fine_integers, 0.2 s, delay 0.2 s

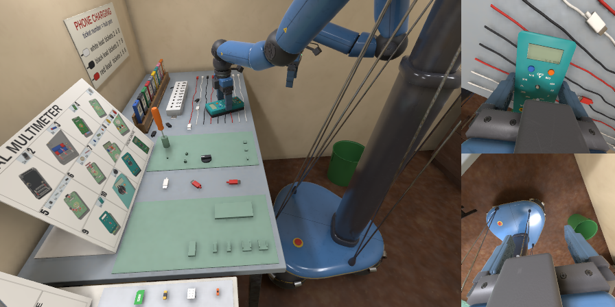R 265 -250 99, 0 0 -100, 0 -100 0, 94. L 522 -79 32, 0 0 -100, 72 -70 0, 79. Base. Camera 153 751 509, 30 -70 -65, -93 -36 -4
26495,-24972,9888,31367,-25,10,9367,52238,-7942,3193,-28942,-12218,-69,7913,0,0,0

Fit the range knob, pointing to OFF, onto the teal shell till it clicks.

26540,-24997,9867,31367,-25,1,9367,52195,-7867,3445,-28953,-12199,-1,6600,-16,6,1
